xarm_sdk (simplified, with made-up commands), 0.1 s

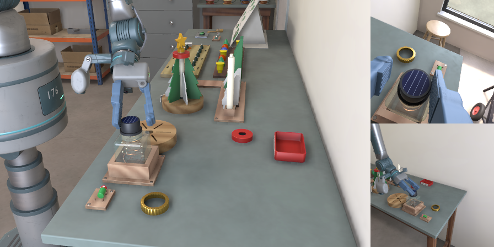R 464 -272 136, 8 -78 -62, -99 -12 1, 59. Base. Camera 721 -983 500, -13 88 -45, 99 14 -3
arm.set_servo_cartesian([463.7, -272.1, 135.5, 178.7, -52.0, -82.2])
arm.set_gripper_position(561)
base.move(0.0, 0.0, 0.0)

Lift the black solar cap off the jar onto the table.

arm.set_servo_cartesian([463.3, -272.4, 136.3, 178.8, -52.0, -82.3])
arm.set_gripper_position(353)
base.move(0.0, 0.1, 0.0)
